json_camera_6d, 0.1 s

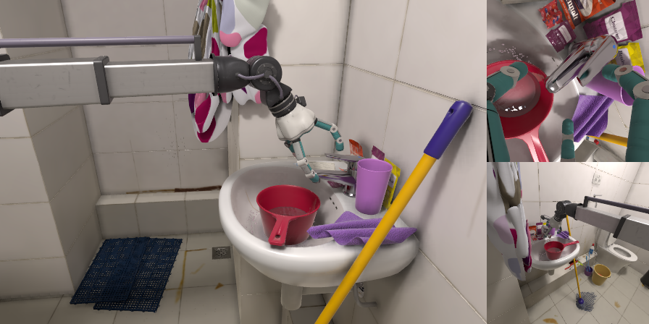R 177 -7 773, 57 73 39, 50 7 -86, 104, tips 0 -63 146, 48 28 147, -54 31 147. Camera 1265, -1 -92 -40
{"arm": {"position": [0.177, -0.007, 0.773], "rotation": [0.652, -0.683, 0.328, 0.504, 0.068, -0.861], "gripper": 0.104, "thumb": [0.000, -0.063, 0.146], "index": [0.048, 0.028, 0.147], "middle": [-0.054, 0.031, 0.147]}}

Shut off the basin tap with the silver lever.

{"arm": {"position": [0.177, -0.034, 0.761], "rotation": [0.646, -0.691, 0.324, 0.501, 0.064, -0.863], "gripper": 0.108, "thumb": [0.000, -0.062, 0.146], "index": [0.054, 0.031, 0.146], "middle": [-0.054, 0.031, 0.147]}}
